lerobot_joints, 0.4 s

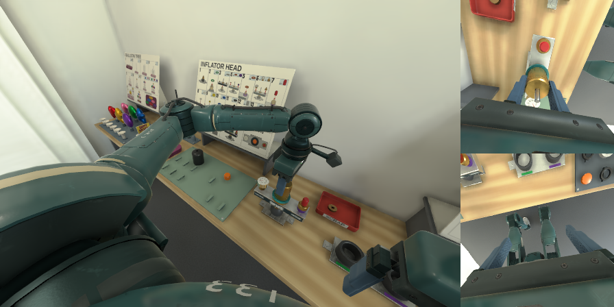R joints 99 33 -70 137 114 -101 108, 243 -99 215, 0 0 -100, 0 -100 0, 110. L joints 89 35 -83 104 90 -96 -24, 438 114 127, 0 0 -100, -100 7 0, 42. Torso joints 301. Base. Camera 98 53 477, 63 49 -60, 61 -79 0
{"right_j1.pos": 99.0, "right_j2.pos": 33.3, "right_j3.pos": -69.9, "right_j4.pos": 137.3, "right_j5.pos": 113.9, "right_j6.pos": -100.9, "right_j7.pos": 107.7, "right_grip.pos": 100, "left_j1.pos": 88.5, "left_j2.pos": 34.5, "left_j3.pos": -83.5, "left_j4.pos": 104.5, "left_j5.pos": 90.3, "left_j6.pos": -95.6, "left_j7.pos": -24.0, "left_grip.pos": 38, "t1.pos": 300.8, "forward.pos": 0.0, "left.pos": 0.0, "turn_left.pos": 0.0}

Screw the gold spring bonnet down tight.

{"right_j1.pos": 99.0, "right_j2.pos": 33.3, "right_j3.pos": -69.9, "right_j4.pos": 137.3, "right_j5.pos": 113.9, "right_j6.pos": -100.9, "right_j7.pos": 107.7, "right_grip.pos": 100, "left_j1.pos": 88.5, "left_j2.pos": 34.5, "left_j3.pos": -83.5, "left_j4.pos": 104.4, "left_j5.pos": 90.3, "left_j6.pos": -95.6, "left_j7.pos": -25.5, "left_grip.pos": 50, "t1.pos": 300.8, "forward.pos": -0.1, "left.pos": -0.1, "turn_left.pos": 0.0}
